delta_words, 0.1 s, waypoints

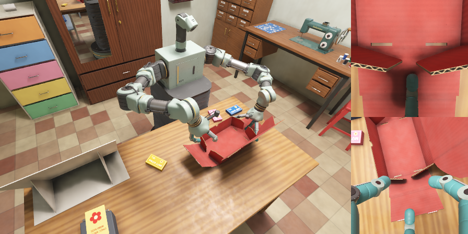R 146 667 539, 44 87 22, -13 30 -94, 66, tips 0 -41 147, 36 21 146, -35 21 147. L 441 864 748, -25 95 -18, -88 -15 45, 138, tips 0 111 127, 100 -59 124, -3 4 143. Base. Camera 876, 0 71 70, 100 -1 0

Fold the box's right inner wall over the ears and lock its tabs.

R left 74 down 21 near 58 tipaway 7 cw 8 tipright 10 close 1t500500500i500500500m500500500 L left 1 down 6 tipaway 0 open 4t500500500i501501499m488494506 B500500500
